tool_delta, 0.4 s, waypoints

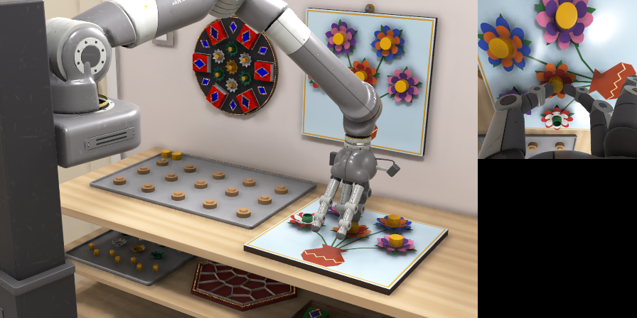R 271 667 1530, -1 100 -1, -56 -2 -83, 17, tips 0 -19 171, 30 122 159, 0 22 176, -30 126 156. Base. Camera 1527, 0 32 95, 100 -1 0

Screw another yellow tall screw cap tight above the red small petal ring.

R500497506499500500510t500490505i500502499m500499501r500500500 B500500500
